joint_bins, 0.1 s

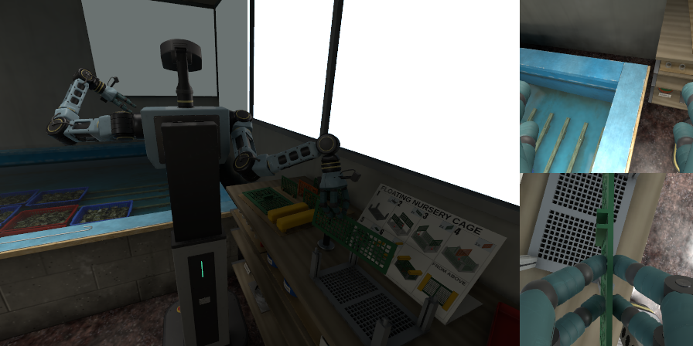R joints -58 -12 133 85 -146 101 -65, -447 -405 273, -37 -2 -93, -33 94 11, 0, tips 19 -5 131, 19 10 131, -19 7 131, -19 -7 130. L joints 65 64 -21 95 -67 91 -131, 491 276 539, 37 -71 -60, -93 -33 -17, 112, tips 19 66 131, 19 -66 131, -19 -66 131, -19 66 131. Torso joints 840. Base. Camera -977 45 641, 89 -32 -34, -33 -94 2

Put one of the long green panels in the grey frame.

126 130 125 116 126 120 135 1 128 128 128 128 128 128 128 128 128 128 128 128 128 128 128 128 128 128 128 255 128 128 128 128 128 128 128 128 128 128 128 128 128 128 128 128
